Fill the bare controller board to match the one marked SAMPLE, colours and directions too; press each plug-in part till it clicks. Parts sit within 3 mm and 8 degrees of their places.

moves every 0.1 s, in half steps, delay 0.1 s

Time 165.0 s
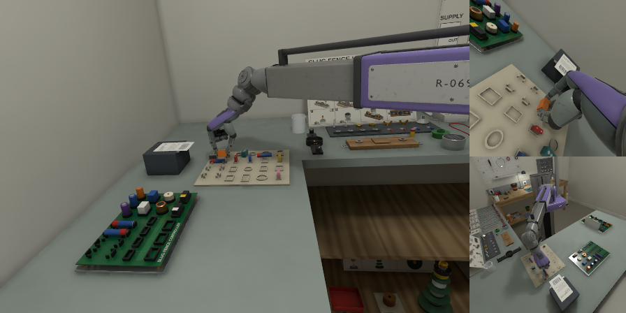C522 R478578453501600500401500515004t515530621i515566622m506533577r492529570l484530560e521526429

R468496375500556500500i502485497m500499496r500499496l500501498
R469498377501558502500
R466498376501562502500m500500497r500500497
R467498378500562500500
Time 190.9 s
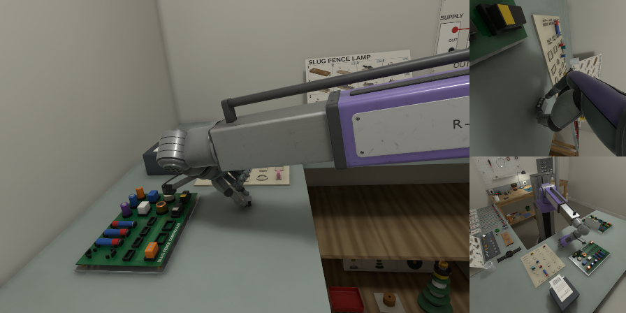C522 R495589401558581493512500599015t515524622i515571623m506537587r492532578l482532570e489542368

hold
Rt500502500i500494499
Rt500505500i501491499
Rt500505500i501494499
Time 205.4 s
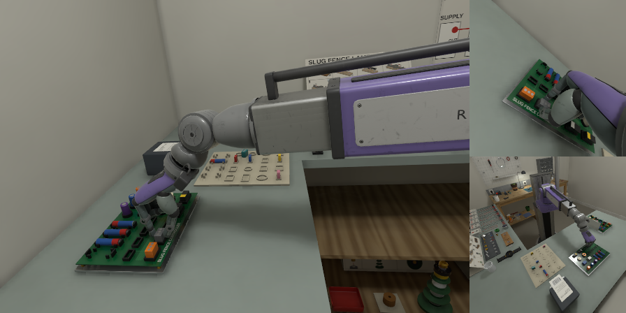C522 R452584366498600500401498515000t515534622i517564623m507532570r492529565l483531557e505531358

R505468509t501501499i500501500
R519474540500502500500t500497499i499503500m500500503r500500502l500500502
R533486575500504500500t500495500i499501500m500501506r499501507l500500506
R542494600500506500500t500495501i499501500m500501506r499501505l500499507
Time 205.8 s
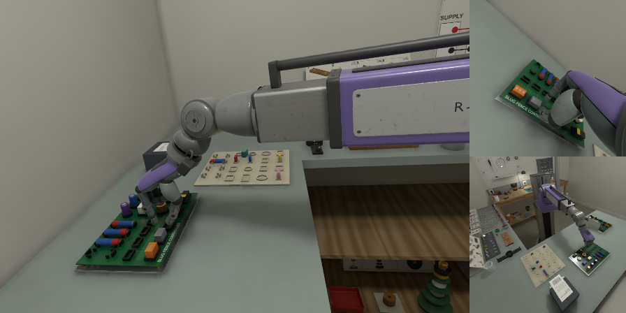C522 R456579375498600500401498517003t515532621i516567623m507532573r492529568l483531559e508527364

R548498610500506500500m499503510l499501506
R550498616500508500500r500501503l500500504
R549498612501508497500r500501503
R547498615501508497500m500501503r500501503l500501502
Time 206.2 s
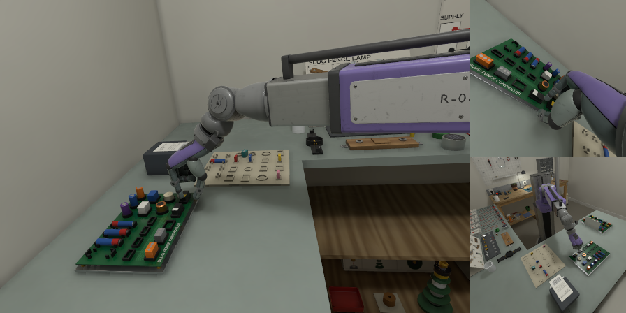C522 R466579399498600500402499522007t515529622i515566623m506535583r492530573l482531565e516527383

R547500613502508499500m500501503r500501503l500501503
R549500612502510499500m500501503r500501503
R549500612502510499500m500501503l500501502
R547498613502510499500r500500502l500501503
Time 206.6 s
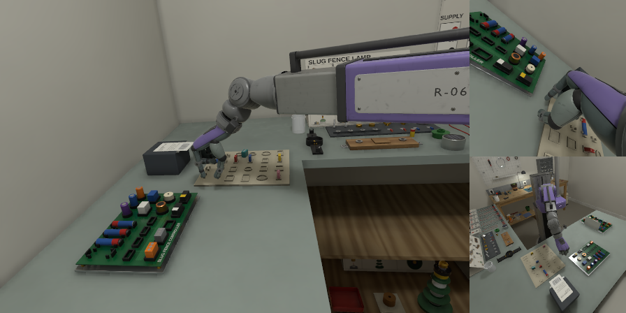C522 R476579423499600500404499528007t515529622i515566623m506536586r492531577l482532568e523527402

R547498613499510498500
R549498612499508498500l500500502
R549500612502508499500
R548500610502508499500
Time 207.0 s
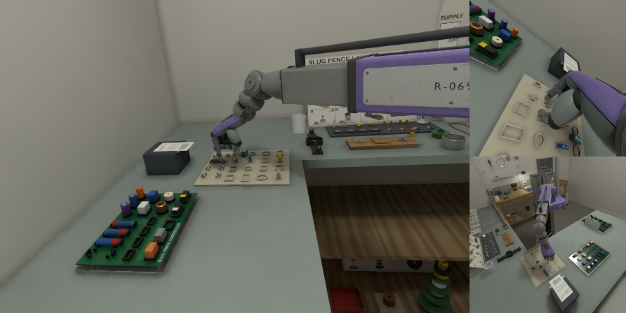C522 R486579448499600499406500534007t515529622i515566623m506536587r492531578l482532570e530527423

R545500609502508499500
R541500598502506499500
R536500583502504499500
R525502559502504499500
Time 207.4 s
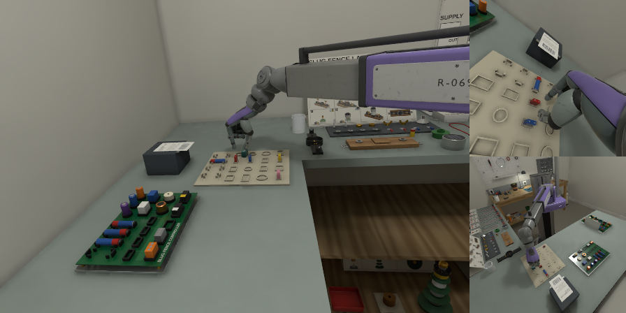C522 R495579469500600499408500538007t515529622i515566623m506536587r492531578l482532570e536528441

R518502538
R508502516
R504500505
hold
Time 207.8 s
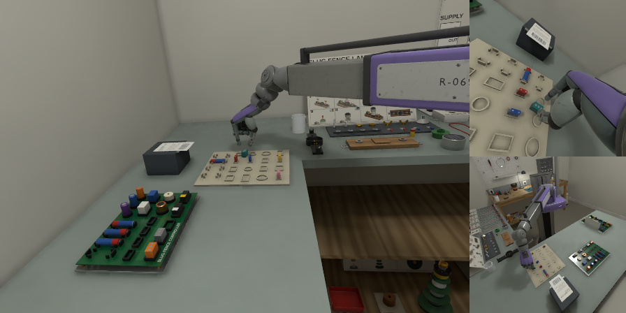C522 R498580475500600500408500539007t515529622i515566623m506536587r492531578l482532570e538528446

hold
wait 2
R501496496
hold
hold
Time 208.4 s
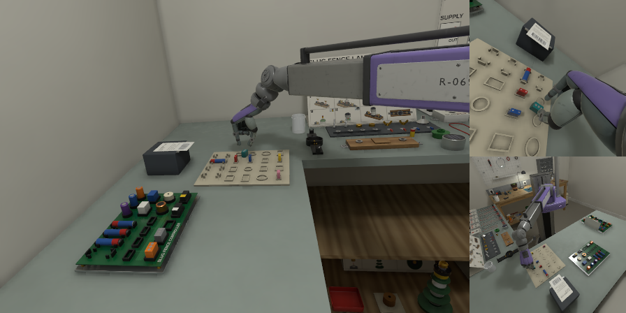C522 R498580475500600500408500539007t515529622i515566623m506536587r492531578l482532570e538528445

hold
R499512498
R499524498
R499526498
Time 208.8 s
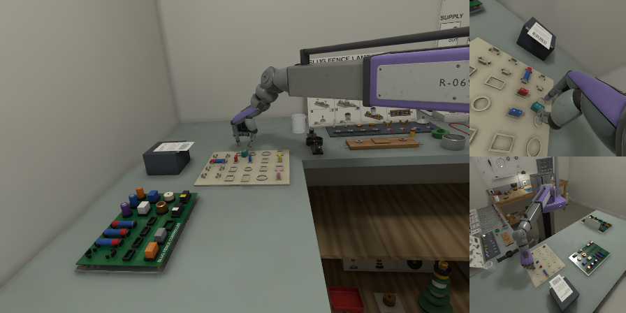C522 R497583474500600500408500539007t515529622i515566623m506536587r492531578l482532570e538530445

R501522497t500502500i500501500
R502516499t500505500i500498500
R502510499
R500506500t500504500
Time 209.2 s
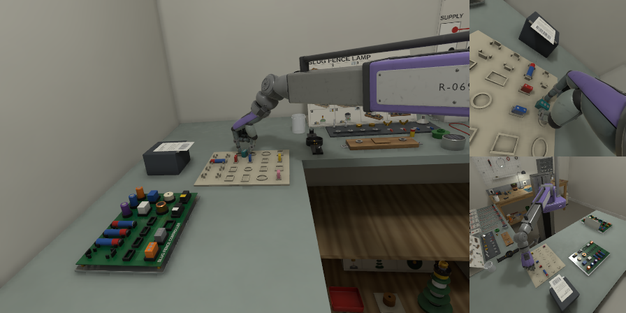C522 R497587474500600500408500539003t515533622i515565623m506536587r492531578l482532570e538534445

Rt500504500i501496499
Rt500504500i501495499
R501498497t500504500i500499500
Rt500503498i500501500m500500499r500500499
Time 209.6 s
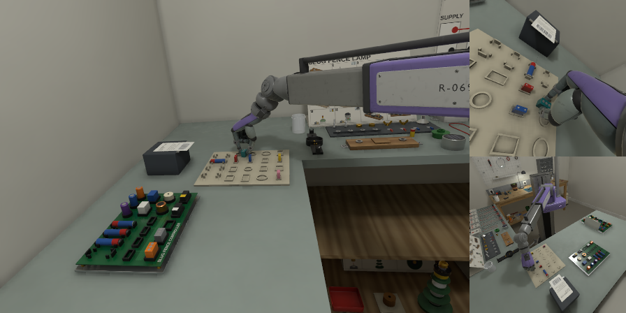C522 R497587474500600500408500539000t515535622i516563622m506536587r492531578l482532570e538534445

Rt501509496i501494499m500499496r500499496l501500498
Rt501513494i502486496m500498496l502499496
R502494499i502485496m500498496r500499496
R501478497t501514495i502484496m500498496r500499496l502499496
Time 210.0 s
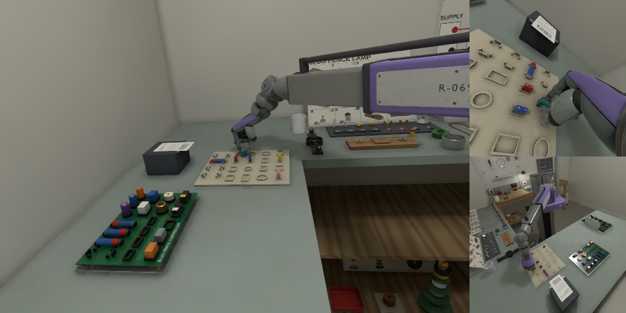C522 R497587474500600500408500539000t515537621i516562622m506535583r492530575l483531567e538534445

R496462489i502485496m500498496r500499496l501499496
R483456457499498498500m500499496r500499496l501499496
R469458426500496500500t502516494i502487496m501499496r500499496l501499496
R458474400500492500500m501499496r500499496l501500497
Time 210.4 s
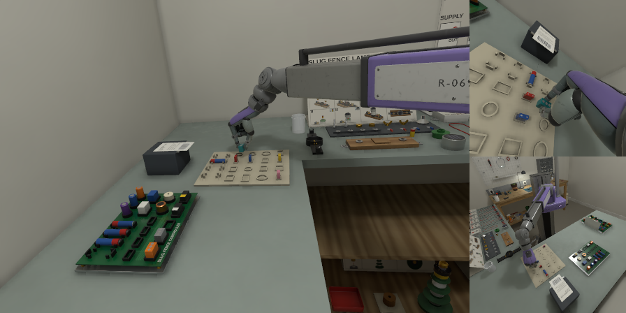C522 R494579466500600500408500538000t515536622i516561622m507533578r492529571l484530562e535527438

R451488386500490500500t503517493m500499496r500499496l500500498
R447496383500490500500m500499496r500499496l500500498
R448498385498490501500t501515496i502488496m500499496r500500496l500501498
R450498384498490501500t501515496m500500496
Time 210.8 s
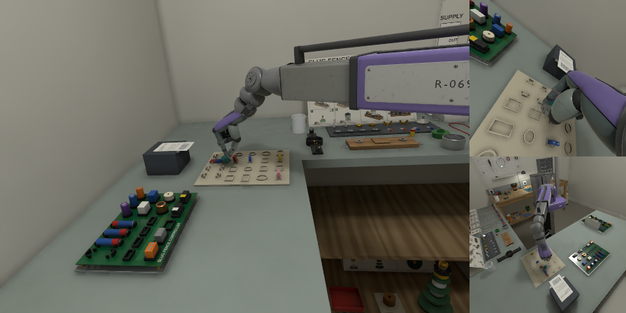C522 R482577441500600500405500531000t516544620i517554620m507532574r492528567l483530558e527526417

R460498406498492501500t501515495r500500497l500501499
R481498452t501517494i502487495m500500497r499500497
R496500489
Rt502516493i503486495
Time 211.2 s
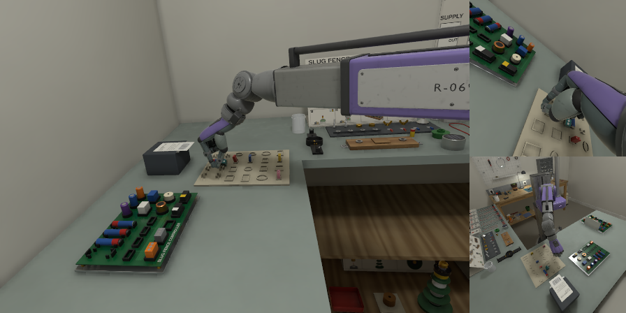C522 R477577429500600500404500528000t515546621i517555621m507533572r492528564l483531557e523526407

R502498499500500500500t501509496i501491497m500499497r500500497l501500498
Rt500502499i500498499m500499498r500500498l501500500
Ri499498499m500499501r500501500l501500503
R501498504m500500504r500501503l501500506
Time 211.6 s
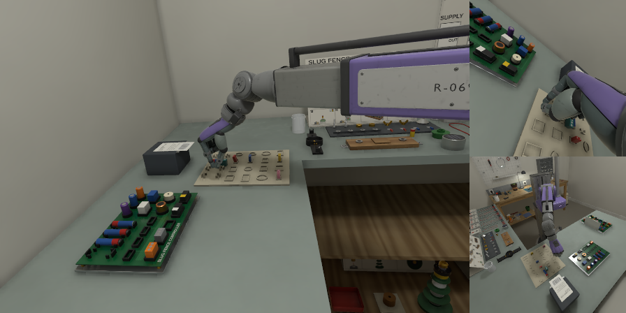C522 R477577428500600500404500528000t515544621i517556621m506533572r492528564l483531556e523526407

R503496514i501497499m500500504r500501504l500500506
R504494528t500502499i500498499l500500502
R505496549500502500500t500495500i500503501m500501503r499500503l500500502
R508500569t500484501i499512502m500502509r499500505l500499506
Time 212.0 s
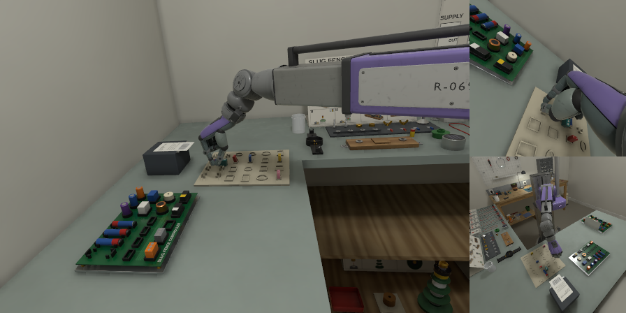C522 R477577435501600500404501529000t515543621i517557621m506534574r492529569l483531560e523525413

R510504586501504502500t499479500i498516502m500501507r500500506l500501509
R509504590m500502508r500500505
R507506580500504500500t500491500i499506500m500502507r500501503l500502504
R505506562m500501503r500501502l500501502
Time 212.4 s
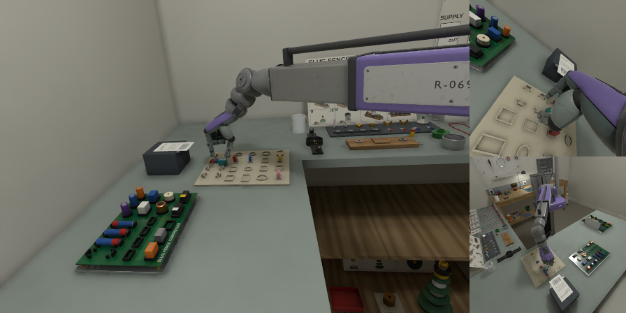C522 R479578453500600499405500531015t515524622i515572623m506536584r492530576l482531568e523526429

R506508540m500500502l500501502
R503506520m500500501r500501501l500501502
R503502509
hold
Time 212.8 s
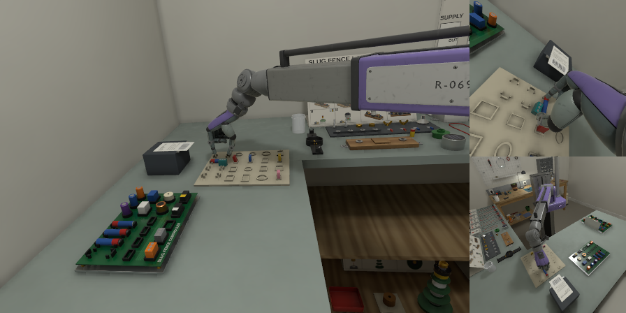C522 R479580459500600500405500531017t515522622i515573623m506536587r492531578l482532570e523528435

hold
Rt500501500
R501502497
R499514496
R499524496503500501500
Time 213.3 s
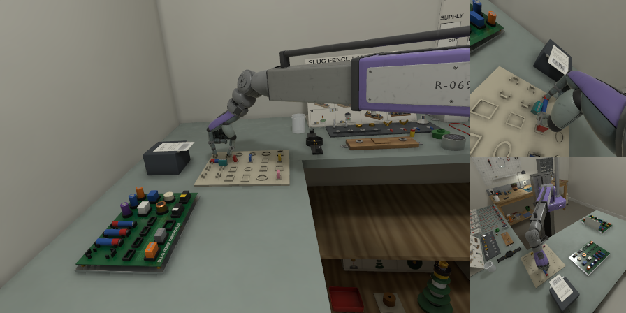C522 R479581459500600500405500531016t515523622i515573623m506536587r492531578l482532570e523529434

R501526497
R502522499t500502500i500498500
R502514499t500505500i500496500
R502508499i500496500
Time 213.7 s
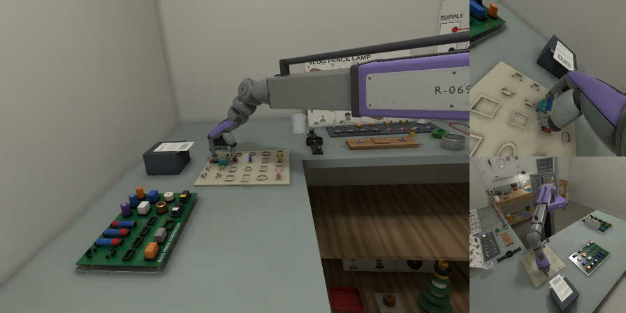C522 R479586459500600501405500531013t515525622i515571623m506536587r492531578l482532570e523534434

R502504499t500505500i500495500
Rt500504500i501495500
Rt500504500i501495499
Rt500503499
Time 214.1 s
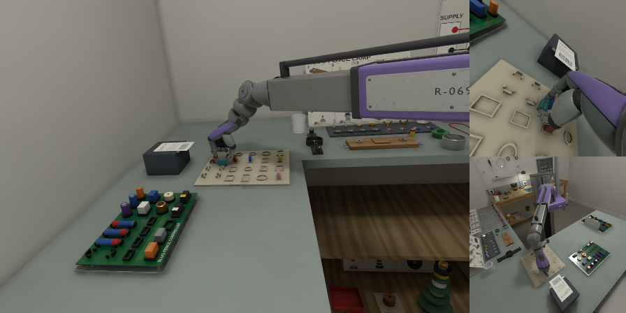C522 R479587459500600501405499531008t515529622i516567623m506536587r492531578l482532570e523534434

Rt501510496i501490498m500499497r500499497l501499498
Rt502516494i502484497m500498496r500499496l501499496
Ri502483496m500498496r500499496l502499496
R501492497m500498496r500499496l502500496
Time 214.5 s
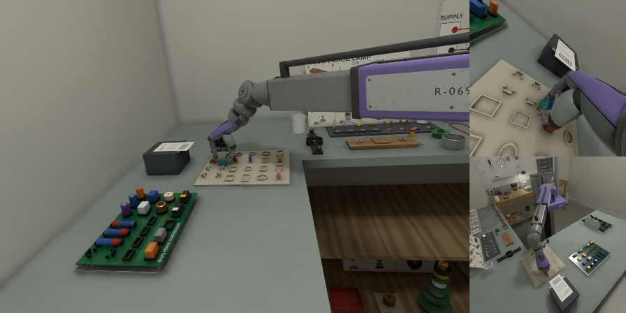C522 R479587459500600501405500531005t516530621i515566623m506535583r492530575l483531567e523534434

R499476492500498500500t501515495m500498496r500499496l502500496
R494462477500490500500m500499496r500499496l501499496
R483460440500472500500m500499496r500499496l500499496
R471466408500454500500m500499496r500499496l500499496
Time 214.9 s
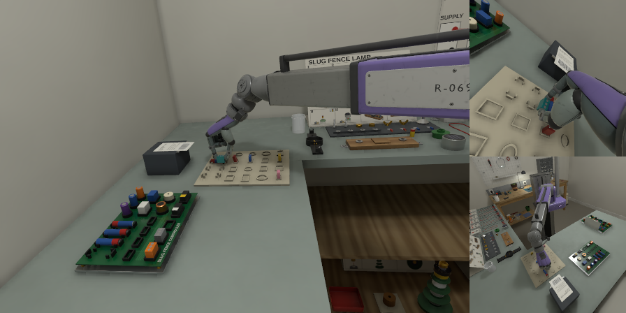C522 R477581453500600501402500522004t515530622i515565623m507533579r492529571l484531561e522529430

R467478391500440500500m500499496r500499496
R467488389497432499500m500499496r500499496l500500498
R468492393497428499500m500499496r500500496l500501498
R468496399498428501500
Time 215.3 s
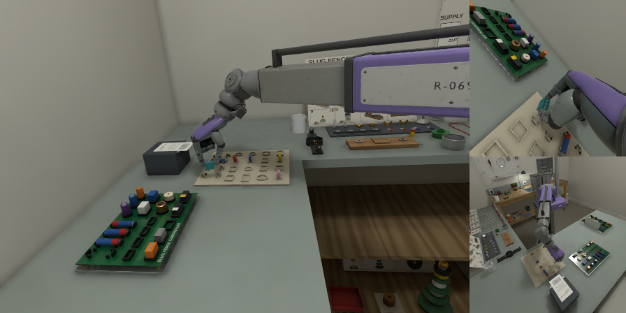C522 R470578429500600501403501474004t515530622i515565623m507532574r492528567l483530558e514526422

R469498403498428501500m500500497r500500497
R469498403497428499500
R471498400497426499500
R470498398497426499500
